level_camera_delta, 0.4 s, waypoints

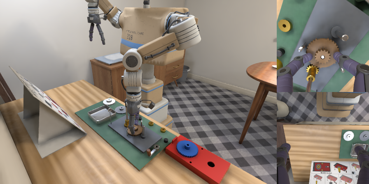R -252 184 1021, 0 100 0, 68 0 -73, 126, tips 0 -74 146, 0 74 147. L -18 475 571, 1 100 0, -23 0 -97, 41, tips 0 29 146, 0 -29 147. Base. Camera 522, 0 47 88, 100 0 0

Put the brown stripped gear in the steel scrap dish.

R500500500500500500500i500500500 L500500500500500501485t500491500i500508500 B501500500
